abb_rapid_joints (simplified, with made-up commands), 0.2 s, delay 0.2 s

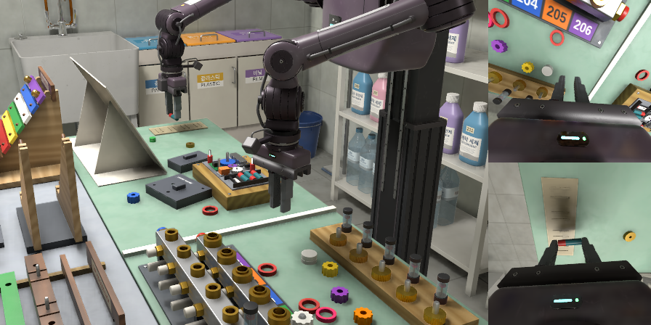R joints 91 73 -113 86 -68 2 95, 446 -470 64, 0 0 -100, -14 99 0, 47. L joints 106 57 -126 94 -67 7 -36, 486 349 108, 0 0 -100, 32 -95 0, 18. Torso joints 759. Base. Camera 981 1291 613, -38 -85 -37, -91 40 0
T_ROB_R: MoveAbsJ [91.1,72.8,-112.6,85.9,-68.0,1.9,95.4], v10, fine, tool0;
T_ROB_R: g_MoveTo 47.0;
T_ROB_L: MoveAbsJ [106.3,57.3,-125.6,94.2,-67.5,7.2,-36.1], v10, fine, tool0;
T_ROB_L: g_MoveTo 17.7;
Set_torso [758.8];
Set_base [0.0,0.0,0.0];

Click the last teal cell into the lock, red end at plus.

T_ROB_R: MoveAbsJ [101.0,67.4,-114.6,101.5,-74.8,1.1,81.5], v400, fine, tool0;
T_ROB_R: g_MoveTo 37.2;
T_ROB_L: MoveAbsJ [107.1,57.5,-125.4,94.4,-68.2,7.5,-36.1], v20, fine, tool0;
Set_torso [753.0];
